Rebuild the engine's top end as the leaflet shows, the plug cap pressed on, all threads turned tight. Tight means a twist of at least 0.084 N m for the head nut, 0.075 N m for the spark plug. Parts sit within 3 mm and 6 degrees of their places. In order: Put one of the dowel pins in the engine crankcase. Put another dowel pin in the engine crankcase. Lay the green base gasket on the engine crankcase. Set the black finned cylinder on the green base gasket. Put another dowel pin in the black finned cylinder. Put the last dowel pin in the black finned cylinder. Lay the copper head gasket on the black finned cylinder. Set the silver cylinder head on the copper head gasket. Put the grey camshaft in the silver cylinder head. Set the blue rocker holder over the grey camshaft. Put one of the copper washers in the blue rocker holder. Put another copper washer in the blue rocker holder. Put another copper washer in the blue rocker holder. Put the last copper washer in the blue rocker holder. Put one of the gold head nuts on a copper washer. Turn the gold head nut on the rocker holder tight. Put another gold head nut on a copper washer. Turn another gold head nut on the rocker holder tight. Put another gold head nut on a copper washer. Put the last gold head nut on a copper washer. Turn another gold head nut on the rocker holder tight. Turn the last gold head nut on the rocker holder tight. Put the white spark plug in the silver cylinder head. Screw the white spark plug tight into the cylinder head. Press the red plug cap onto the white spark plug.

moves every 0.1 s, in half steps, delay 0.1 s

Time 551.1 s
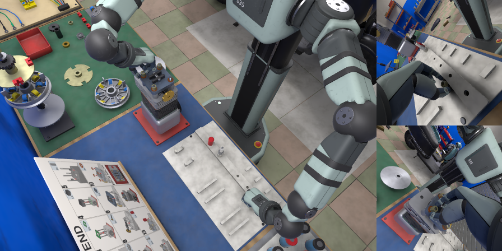C561 R471656379500600500576500565008t513524604i513553606m505537563r492534556e484601428 L559719301500600501551501414011t513477604i513444606m506463562r491466555e594621322

R502500505t500501500i500496499 Lt500496500i501506500
R502500505500502500500t500504499i501492498m500500499r500500499 Lt500496500
R500500504500512500500t501508497i502488496m500500497r500500498 Lt500497499i501504499
R500500504500526500500t501511496i502487495r500500497 Lt500493498i501508497m500500499r500500499
R500498504500550500500m500500497 L498492504t501489496i502512495m500500497r500500497
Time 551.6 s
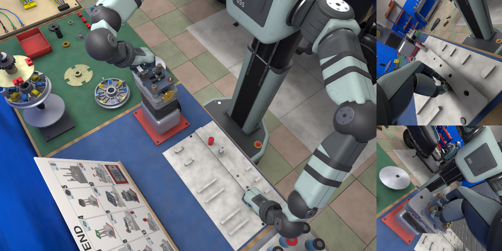C561 R472656379500600500578500562003t513528604i513550606m505537561r492534555e483601428 L559719301500600501551501414004t513473605i514450606m506463562r491466555e594621322

R500498504500570500500m500500497r500500498 L498486504i501511496
R499498506500580500500r500500498 L500482504t501488496m500500497
R500498504500584500500t501509497m500500497r500500498 L501484503m500500497r500500498
R500498504499584502500t502509497r500500498 L501490503r500500498
R500498504499578502500 L501494503
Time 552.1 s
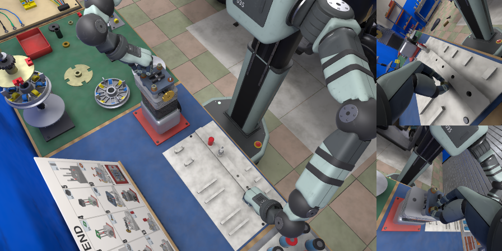C561 R472656380500600500600500505002t512528604i513549605m505537557r492534551e477592440 L559717301500600501551501414002t513472604i513451605m506463558r491466552e594618322

R500498504500548500500m500500498r500500498 Li502511496m500500498r500500498
R500498504498518499500
Lm500500498r500499498
Rt503510497i502489496m500500498r500501499
Rt502507498i501491497 L500494504m500500498r500499498
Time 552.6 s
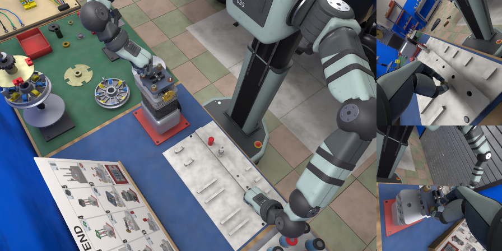C561 R472656379500600499595500468002t512528604i513549605m506537555r492534549e475585448 L559716301500600501551501414002t513472604i513451605m506463555r491466549e594618322

Rt500503499i500497499m500501500r499500500 L500482504
R500496504t500499500i500501500m500500501r500499501 L500468504500496500500
R500490504 L495460509500484500500
R500486504500492500500t500499500 L492460512500472500500m500499499r500499500e544478502
R502490505500458500500t500499500i500500499 L488466514500464500500e552486504
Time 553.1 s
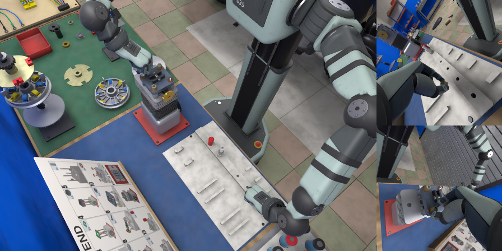C561 R471656380500600499595499468005t512527604i513551606m506537554r492534549e475585448 L558711301500600501555501417002t513472604i513451605m506463553r491465547e597614322

R501496503500420500500t500497500i500502499 L488472514500462500500e553494507
R502502501500402500500i499503500 L486476513500462500500
R502502501500400500500i499504500m500499502r500500502 L486478513500462500500
R501500503500398500500m500498503r500500504e542554432 L487478516500462500500
R502500505500406500500t501499501i500502500m500498504r500500504 L488476519500462500500
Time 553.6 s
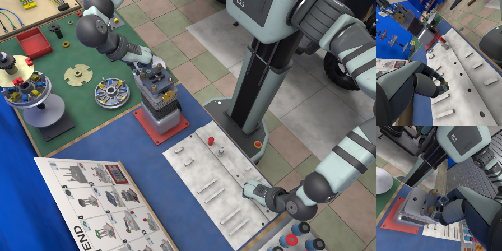C561 R471655379500600499594500535009t512524604i513554605m506537555r492533550e480596434 L555704304500600501580500440003t513472604i513451605m506462553r491464547e613611325

R505504507500442500500m500500505r500500504 L489476517500462500500
R505510507499478502500m500501504 L487478516499462502500
R501510507 L485478517499462502500
L485478515500462500500
Rm499500502 L488478514500462500500
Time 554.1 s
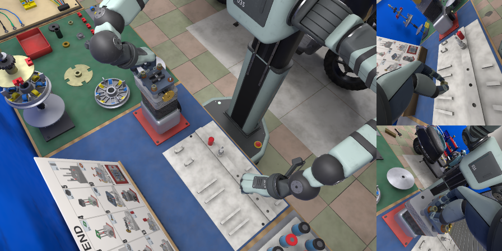C561 R472656380500600499568501573010t512523605i513556605m506536561r492533555e485601426 L551698308499600500596501472003t513472604i513451605m506462553r491464547e626615329

L488478514500462500500
L488478514500462500500
L487478516500462500500
L487478516500462500500
L487478516500462500500t502489496
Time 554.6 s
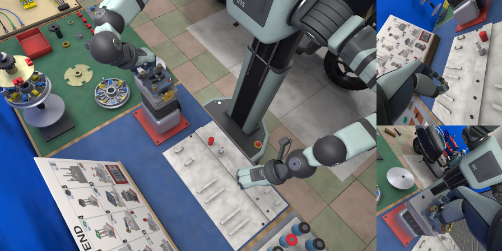C561 R472656379500600499568501573010t512523605i513556605m505536563r492533555e485601426 L547693311499600500600501508003t513472604i513451605m506462553r491464547e633621333

L487478516500462500500
L487478516500462500500
L488478514500462500500
L488478514500462500500
L485476515500462500500
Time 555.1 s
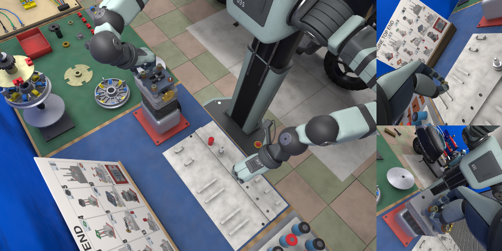C561 R472656379500600499569501573010t512523605i513556605m505536563r492533555e485601426 L544688314500600500590500543003t514472604i513451605m506462553r491464547e632619332

L485478515500462500500
L487478516500462500500
L487478516500462500500
L487478516500462500500
L485478515500462500500
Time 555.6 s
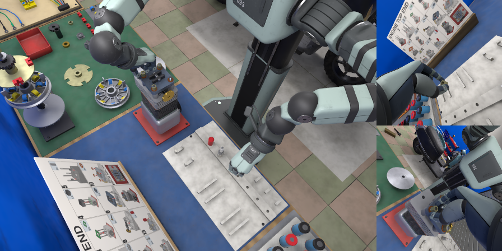C561 R472657379500600499569501573010t512523605i513556605m505536563r492533555e485601426 L540682317500600500570500571003t514472604i513451605m506462553r491464547e619605328

L485478515500460500500e409444498
L485478515500460500500e410452503
L487478516499460502500e409450514
L487478516499460502500e408444525
L487478516500462500500e408438538
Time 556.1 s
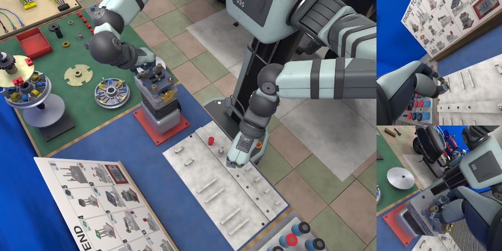C561 R472657379500600499569501573010t512523605i513556605m505536563r492533555e485601426 L536677320500600500540500592003t514472604i513451605m506462553r491464547e596590328

L485476515502462501500e415440546
L485476515502460501500e424452546
L487478516500460500500e430462547
L488480514500464500500e442472542
L489484512500470500500e457480536
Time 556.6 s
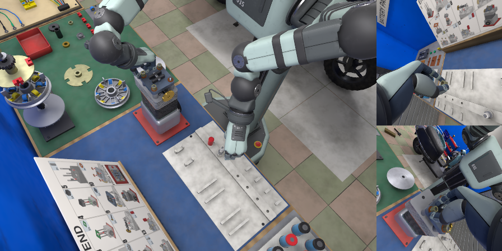C561 R472657380500600499569501573010t512523605i513556605m505536563r492533555e486601426 L533672324500600500505500600003t514472604i513451605m506462553r491464547e575575340

L494490508500482500500e473490522
hold
hold
hold
hold
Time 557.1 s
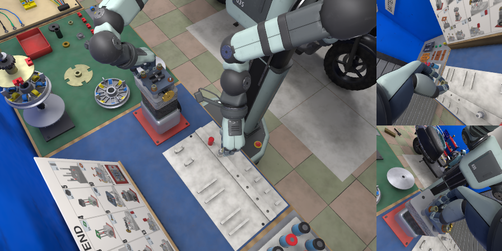C561 R472656380500600499569501573010t512523605i513556605m505536563r492533555e486601426 L531670325500600500490500600003t514472604i513451605m506462553r491464547e569572345

hold
hold
R501498507
hold
hold
hold
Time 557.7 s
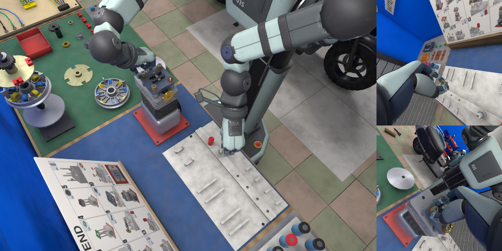C561 R472656380500600499569501573010t512523605i513556605m505536563r492533555e485601426 L531670325500600500491500600003t514472604i513451605m506462553r491464547e569572345

Rt500505500i500497500
R501500503t500506500i500495500
Rt500506500
Ri500495500
Rt500504498i500497499m500500499
Rt501508497i501494498m500500498r500501499
Rt501512496i502490496m500500497r500500497
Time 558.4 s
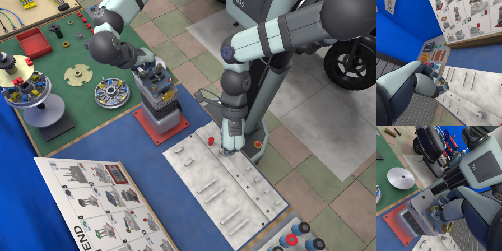C561 R471656379500600499569501573003t513528605i513551605m505536562r492533555e485601426 L531670325500600500491500600003t514472604i513451605m506462553r491464547e569572345

hold
Rt501512496m500500497r500500498
Rr500500498
Rm500500497r500500498
Rr500500498
R502498505500506500500
R502498505500518500500m500500497r500500498
